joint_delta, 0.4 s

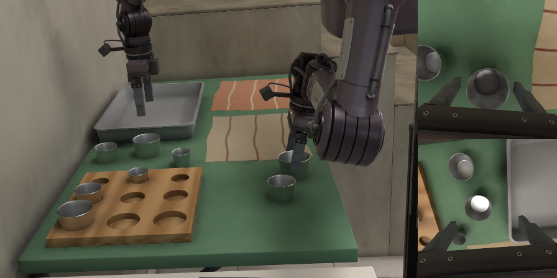R joints 82 36 -96 71 -77 -3 125, 560 -239 132, 0 0 -100, 0 -100 0, 110. L joints 13 20 -89 114 9 -94 80, 203 -52 42, 22 0 -98, 1 -100 0, 95. Torso joints 837. Base. Camera 272 1133 556, 9 -93 -36, -99 -7 -8

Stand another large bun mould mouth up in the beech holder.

L497499500490500509499497 B500500500
